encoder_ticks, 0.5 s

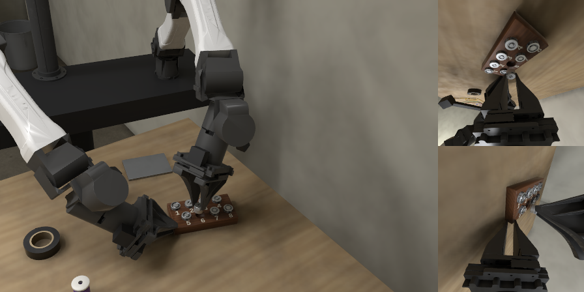R joints 27 65 62 4 60 58, 563 95 822, 35 75 -57, 11 57 81, 13. L joints 12 45 71 41 67 -44, 557 160 854, 26 -45 -86, 86 50 0, 18. Camera 1079 -138 1444, -68 42 -60, 47 88 8
2361,2787,2751,2097,2729,2710,13,2180,2561,2860,2520,2815,1549,18

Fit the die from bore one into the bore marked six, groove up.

2361,2788,2751,2097,2728,2710,12,2178,2564,2873,2498,2814,1549,13
